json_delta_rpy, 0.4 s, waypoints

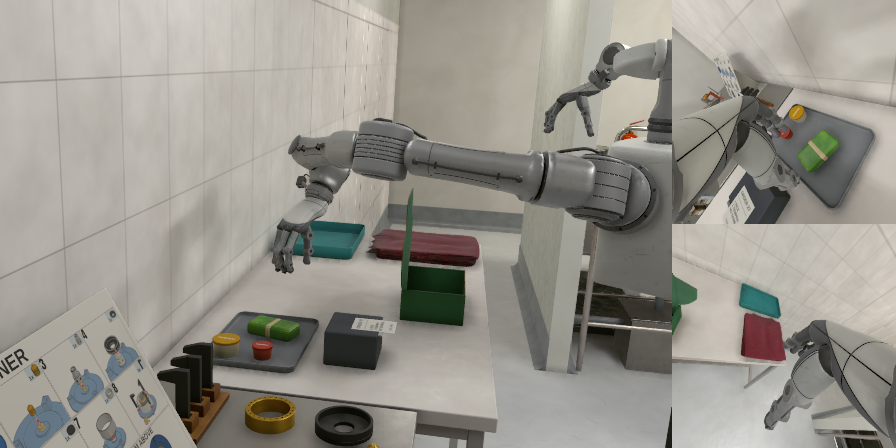R 439 -512 445, 0 0 -100, 100 0 0, 104, tips 9 -10 133, 25 112 135, 7 113 135, -11 113 131. L 699 357 172, -1 0 -100, 3 -100 0, 65, tips 12 -10 134, 25 -91 136, 6 -91 135, -11 -92 131. Base. Camera -317 1487 626, 61 -76 -23, -78 -63 4

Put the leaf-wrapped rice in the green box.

{"right": {"position": {"x": -0.2, "y": -0.2, "z": -0.1}}, "left": {"position": {"x": 24.0, "y": 47.8, "z": -62.3}, "rotation": {"roll": 0.1, "pitch": -0.4, "yaw": 14.3}, "thumb": {"thumb_x": 0.1, "thumb_y": 0.3, "thumb_z": 0.0}, "index": {"index_x": 0.0, "index_y": -0.2, "index_z": 0.0}, "middle": {"middle_x": 0.0, "middle_y": 0.4, "middle_z": 0.0}, "ring": {"ring_x": 0.0, "ring_y": 0.2, "ring_z": 0.0}}, "base": {"forward": -0.1, "left": -0.1, "turn_left": 0.0}}
